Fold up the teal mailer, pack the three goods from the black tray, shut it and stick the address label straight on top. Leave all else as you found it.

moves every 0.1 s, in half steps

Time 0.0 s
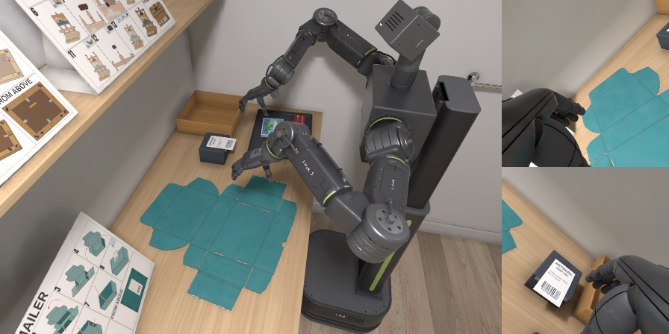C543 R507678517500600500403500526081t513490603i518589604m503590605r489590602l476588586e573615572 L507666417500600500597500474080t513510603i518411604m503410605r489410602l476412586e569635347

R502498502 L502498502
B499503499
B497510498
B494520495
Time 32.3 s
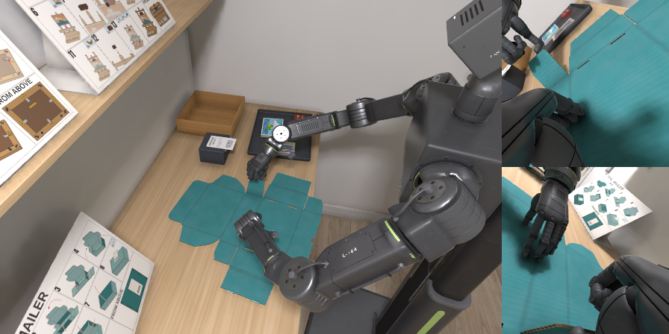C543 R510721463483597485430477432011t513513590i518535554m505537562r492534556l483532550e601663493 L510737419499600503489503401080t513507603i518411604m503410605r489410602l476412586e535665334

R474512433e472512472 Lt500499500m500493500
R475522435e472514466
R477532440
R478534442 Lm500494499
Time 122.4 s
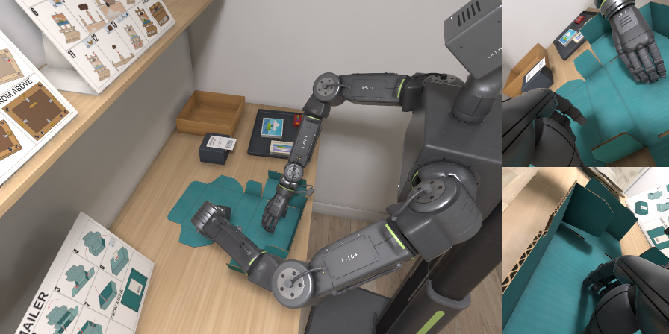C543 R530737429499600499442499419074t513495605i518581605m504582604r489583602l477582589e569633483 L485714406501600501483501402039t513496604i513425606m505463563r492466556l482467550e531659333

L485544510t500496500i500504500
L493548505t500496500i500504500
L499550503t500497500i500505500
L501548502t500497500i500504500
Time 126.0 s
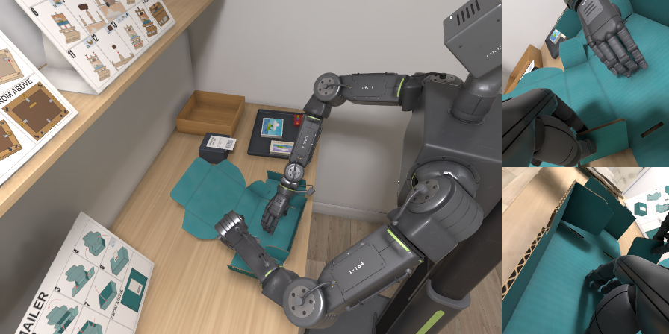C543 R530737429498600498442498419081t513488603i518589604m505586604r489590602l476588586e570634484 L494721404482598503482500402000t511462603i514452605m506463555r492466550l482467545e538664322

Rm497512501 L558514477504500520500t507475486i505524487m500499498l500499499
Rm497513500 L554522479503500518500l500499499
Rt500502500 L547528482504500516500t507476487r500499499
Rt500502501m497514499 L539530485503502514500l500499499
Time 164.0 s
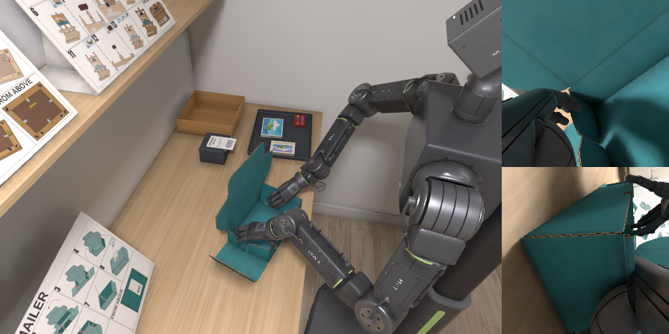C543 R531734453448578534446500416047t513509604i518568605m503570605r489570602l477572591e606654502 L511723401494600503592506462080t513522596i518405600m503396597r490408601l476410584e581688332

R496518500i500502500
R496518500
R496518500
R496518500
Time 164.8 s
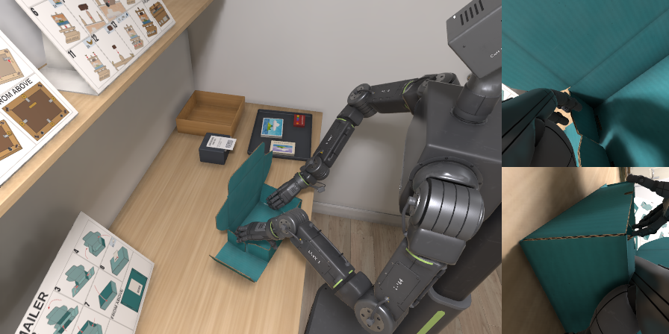C543 R530734452448579534446500416048t513509604i518570605m503570605r489570602l477572591e605654501 L511723401494600503592506462080t513522596i518405600m503396597r490408601l476410584e581688332

hold
Rt499500500
hold
hold
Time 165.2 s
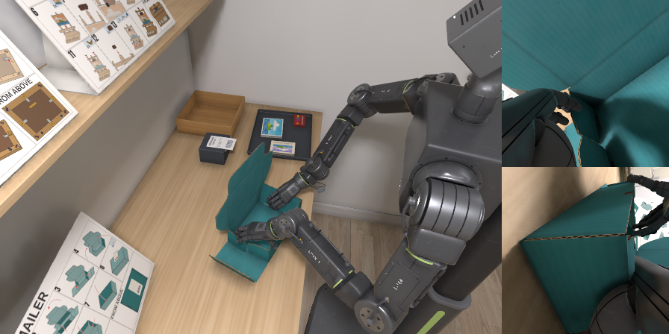C543 R530734452448579534446500416048t512509604i518570605m503570605r489570602l477572591e605654501 L511723401494600502592506462080t513522596i518405600m503396597r490408601l476410584e581688332

R496504501
R498488501
R500484506t501500500
R504486511
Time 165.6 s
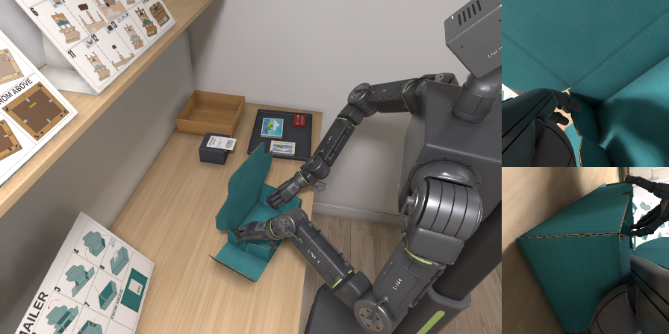C543 R530733453447578534446500416049t512509604i518571605m503570605r489570602l477572591e606654502 L511723401494600502592507462080t513523596i518405600m503397597r490408601l476410584e581688332

hold
R504496505
Ri499498500
hold
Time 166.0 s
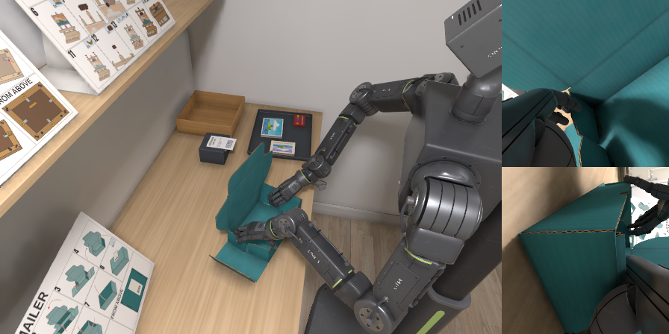C543 R531732454446577535446500416049t513509604i517571605m503570605r489570602l477572591e607654503 L511723401494600502592506462080t513523596i518405600m503397597r490408601l476410584e581688332

Ri499497500
hold
hold
Ri500497500
R500502500i500496500
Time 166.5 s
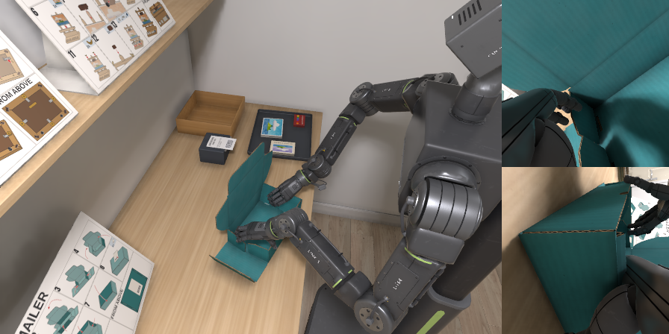C543 R531732454446577535446500416049t513509604i517571605m503570605r489570602l477572591e608654503 L511723401494600502592507462080t513523596i518405600m503397597r490408601l476410584e581688332

hold
Ri501497500
hold
hold
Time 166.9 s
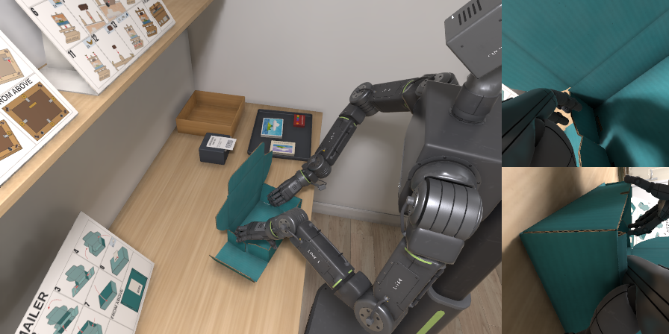C543 R531732454446577535446500416048t513509604i518569606m503570605r489570602l477572591e608654503 L511723401494600502592507462080t513523596i518405600m503397597r490408601l476410584e581688332

R500504500i500498499
R500508500
R499512498
R499514498
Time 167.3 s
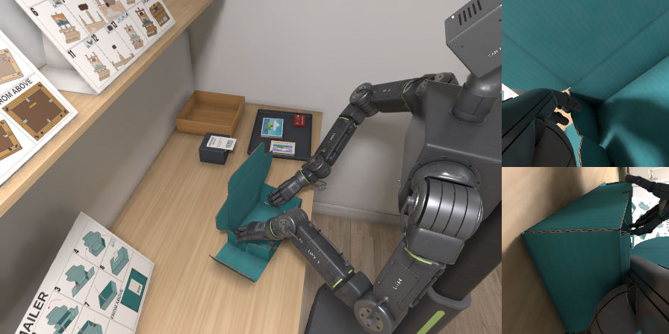C543 R531733454446577535446500416048t513509604i518568605m503570605r489570602l477572591e608654502 L511723401494600502592507462080t513523596i518405600m503397597r490408601l476410584e581688332

R499516498
R497516499
R497516499i500500501
R497518499
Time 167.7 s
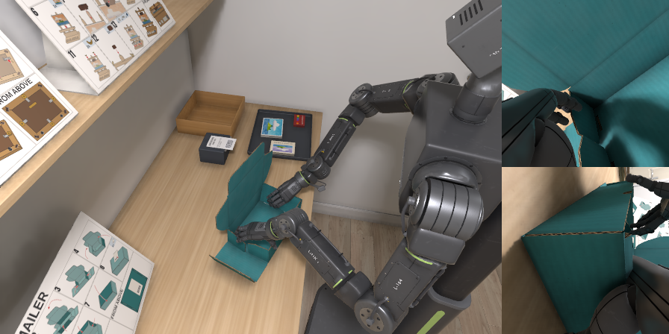C543 R530734453447578534446500416048t513509604i518568605m503570605r489570602l477572591e607654502 L511723401494600503592507462080t513522596i518405600m503396597r490408601l476410584e581688332

R497518499i500501501
R497518499 Li500493496m500501500r500491495l500491493
Ri500501500 L498506501r500489493
R496518500 Li500501501m500504503r500501501l500502501
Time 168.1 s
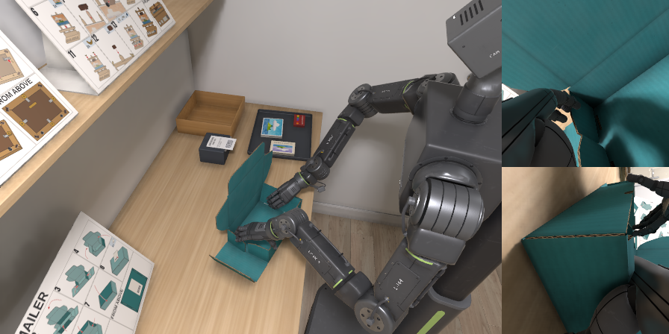C543 R530734453448578534446500416048t513509604i518569606m503570605r489570602l477572591e606655501 L511723401494600502592506462080t513522596i518400598m503396596r490401597l476404580e581688332

hold
R496518500
hold
hold
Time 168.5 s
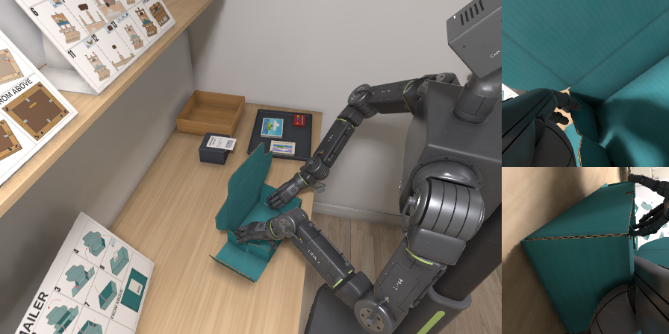C543 R530735452448579534446500416049t513509604i518570606m503570605r489570602l477572591e605655501 L511723401494600502592506462080t513522596i517405601m503396597r490407601l477413586e581688332

hold
hold
hold
hold
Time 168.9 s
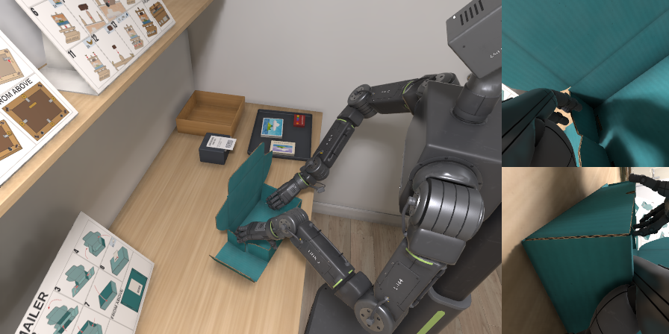C543 R530735452448579534446501416049t513509604i518570606m503570605r489570602l477572591e605655501 L511723401494600502592506462080t513522596i517405601m503396597r490407601l477413586e581688332

hold
Rt501508500i500498500m500495500r500495500
Rt501511500m499497501r498497501
Rm500493499r498493499
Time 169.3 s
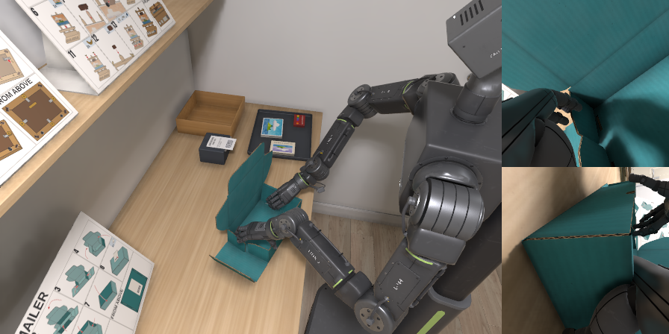C543 R530735452448579534446500416040t513515604i518568606m503566606r488567603l477572591e605655501 L511723401494600502592506462080t513522596i517405601m503396597r490407601l477413586e581688332

Rm500494499r499493499
Rm500494499
Rt500501500m500494498r500494499
Rm500494498r500494498
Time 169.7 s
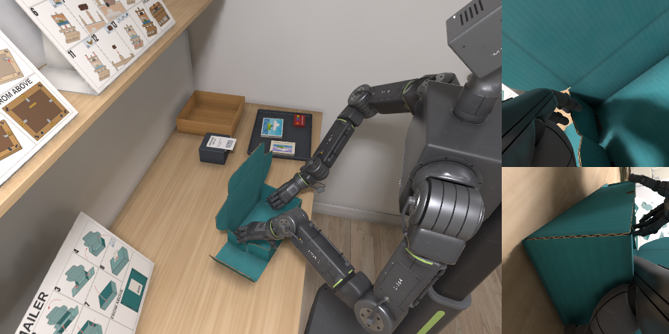C543 R530735452448579534446500416033t513518604i518568606m503559604r488560601l476572591e605655501 L511723401494600502592506462080t513522596i517405601m503396597r490407601l477413586e581688332

Rm500494498r500494498
Rm500494498r501494498
Rm500494498r501494498
Rm501494497r501494498
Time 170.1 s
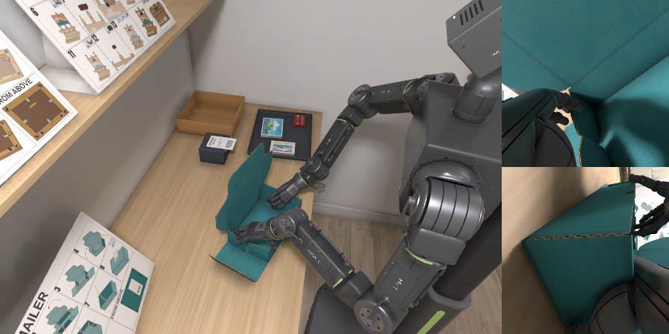C543 R530735452448579533446500416032t513517604i518568606m503554603r489552599l476572591e605655501 L511723401494600502592506462080t513522596i517405601m503396597r490407601l477413586e581688332

Rr501494498
Rr501494498
R499514503505500507500r500494497
hold
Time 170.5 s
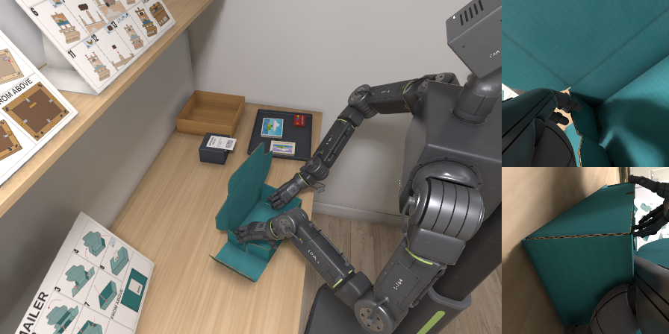C543 R530735452447578533447500415031t513517604i518568606m504554602r489550598l477572591e606655501 L511723401494600502592506462080t513522596i517405601m503396597r490407601l477413586e581688332

hold
R499506503
R499498503
R499494503
R498492501
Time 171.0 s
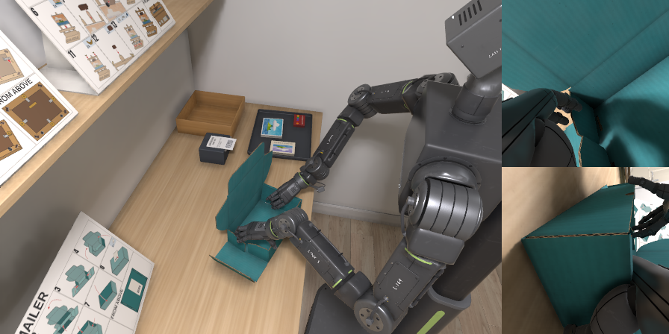C543 R530734453447578533447500415030t513517604i518568606m504552601r489548597l476572591e606655501 L511723401494600502592506462080t513522596i517405601m503397598r490407601l477413586e581688332

Re500498500 Lm501504502
Rm500498499
R499498498
Rr500498499
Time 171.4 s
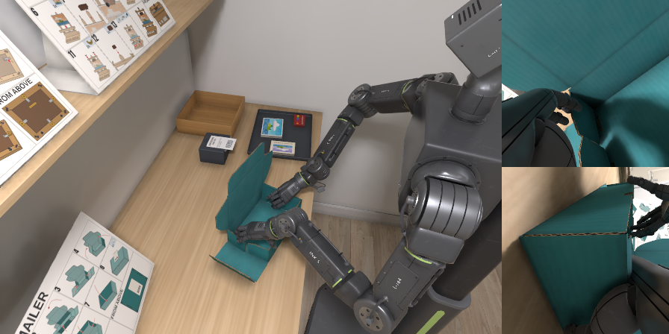C543 R530734453446577534447500415029t513517604i518568606m504549600r489547596l476572591e606655501 L510723401494600502592506462080t512522596i517405601m503397597r490407601l477413586e581688332

Rr500497499
hold
hold
hold
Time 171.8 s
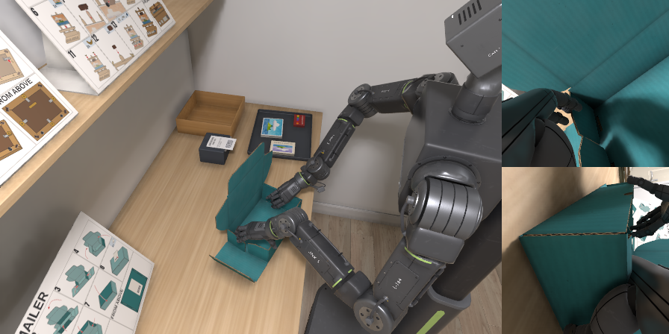C543 R530733453445576534447500415029t513517604i518568606m504549600r489546596l476572592e606655501 L510723401494600502592506462080t512523596i517405601m503397597r490407601l477412586e581688332

hold
R500496500
R501494502
hold
R501498502500502500500
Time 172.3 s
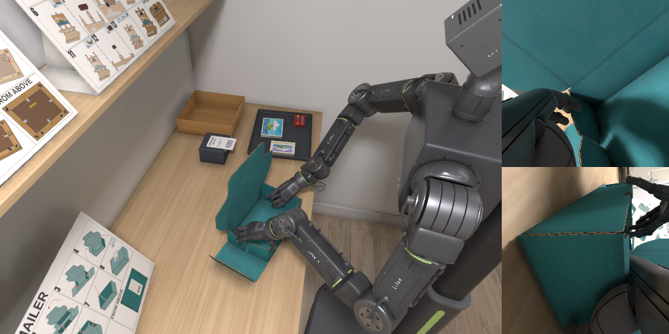C543 R530733453445576534447500415028t513518604i518568606m504549600r489546596l476572592e606654502 L510723401494600502592506462080t512523596i517405601m503397597r490407601l477412586e581688332

hold
hold
hold
Rt499500500i500497500m499506506r501510506l501496500
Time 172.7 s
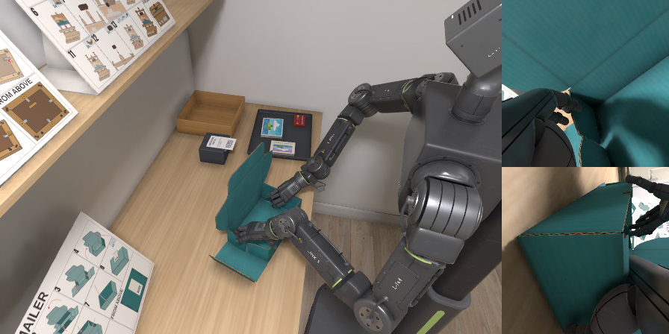C543 R530733453446576535446500416028t513518604i518568606m504549600r489546596l476571592e606654502 L510723401494600502592506462080t512523596i517405601m503397597r490407601l477412585e581688332

Ri500495500m499504506l501494500
R500500500i500495500l501494500
Ri500494500m500503501l500494500
R500500500i500494500l500494500
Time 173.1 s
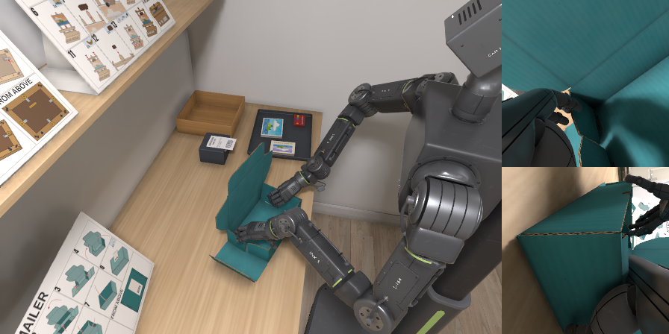C543 R530733453446576535446500416028t513518604i518561606m503555606r490555602l477564592e606654502 L510723401494600502592506462080t513523596i517405601m503397597r490407601l476411585e581688332

R500498500i500494500l500494500
R501498502i500494500l500494500
Ri500494500l500495500
R503498501t501508499i500495499m500498499l500493500
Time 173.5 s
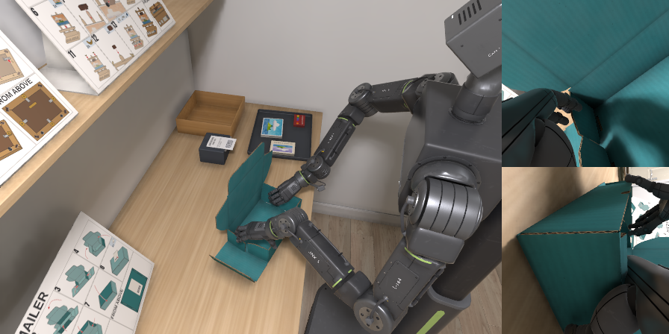C543 R530733454446576535446500416026t512518604i518556606m503556605r490556602l477557592e607654502 L510723401494600502592506462080t513523596i517405601m503397597r490407601l476411585e581688332

R503498503t502518496i500491497m500495498r500498500
Rt502526491i499487495m500493497r500497499
Rt502525490i499487495m500493498r500497499
R502500499500498500500t502522490i499490496r500497499
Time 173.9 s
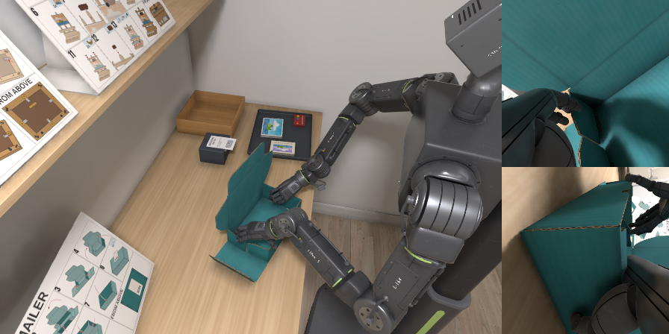C543 R530732455446577535446500416006t514531602i517548603m503549603r490553601l477552592e607654502 L511723401494600502592506462080t512522596i517405601m503397597r490407601l476411585e581688332

Rt502521490
Rt502524488i500489496m501494498r500498500l500499500
Ri500488496m501493498l500496500
Rt503524488r500499500l500495500
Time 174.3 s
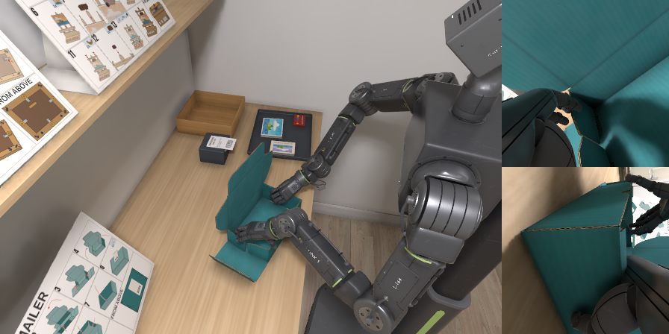C543 R530732454446577535446500416004t513531602i517547603m504548603r490551601l476550592e607653502 L510723401494600502592506462080t512522596i517405601m503397597r490407601l476411585e581688332

Rt503526488i500487496m500492498r500498500
Rt503526487i500487495l501497500
Rt503527487
R499504498t502521490i498491496m500494497
R501508497t501518493i497493497m500495498
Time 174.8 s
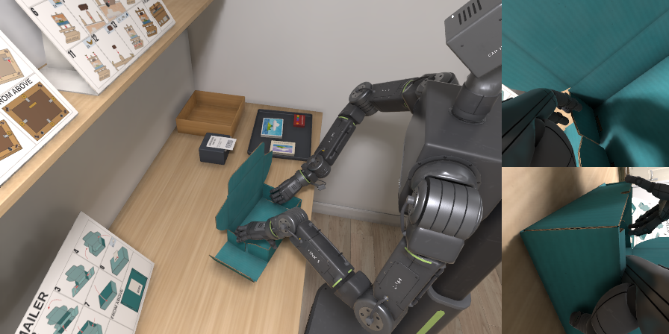C543 R530732454446576535446500416004t514530603i519546604m503547604r490549601l477548592e607654502 L510723401494600502592506462080t512522596i517405601m503397597r490407601l476411585e581688332

R501512497t501515494i498495498m500496498
R501514497t501513496i499496499
R499516498t501512496i500497499m500497499
R499518496t502511497i500498499r500501501l500499500 Li500494496m500501500r500490493l500489491
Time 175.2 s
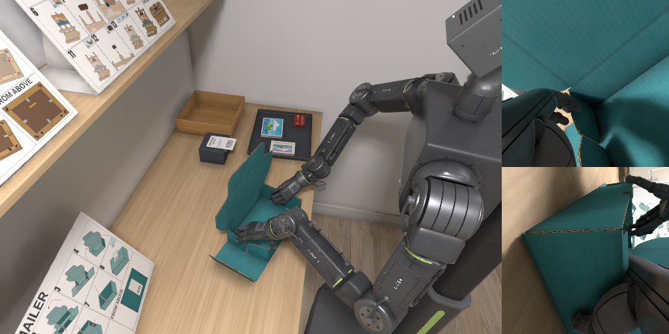C543 R531733454446577534446500416005t512529603i517546604m503547604r490549601l477547592e607654502 L511723401494600502592506462080t512522596i517405601m503397597r490407601l476411585e581688332

R499520496501500502500t502511497i500497499m500499500
R497522497t503511497
R497522497t503511497r500499500l501499500
R497522499
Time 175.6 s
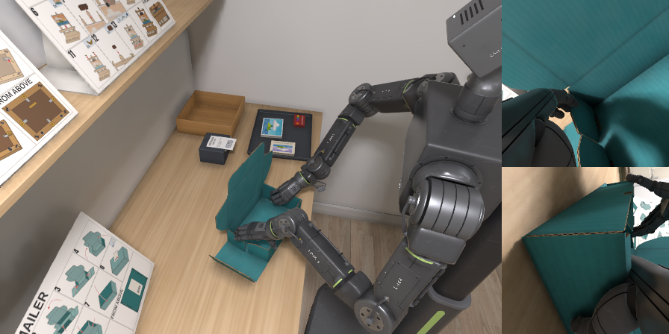C543 R530734453447578534446500416007t510527604i517545604m503546604r490550602l477546592e606654502 L511723401495600502592506462080t512522596i518399597m503395596r490398594l476401577e581688332

R497522499 Lt500501499i500499499
R498500501500500500500t504512496 L498502501500500500500m500503502
hold
Lm500504502
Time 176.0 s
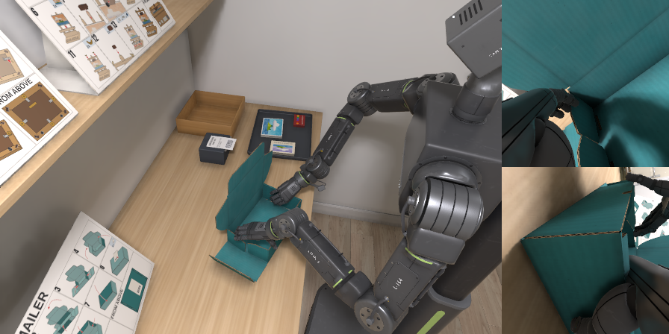C543 R531734453450579534445501416006t510527604i517545604m503546604r490549602l477546592e605653502 L511723401494600503592507462080t512523596i518398596m503396596r490397594l476401577e581688332

R497502499t503511497 L499502498m501503502
Lm501503502
Rt499494500i500495498m501495497r500495498l500502500
Rt499494500 Lt501501500
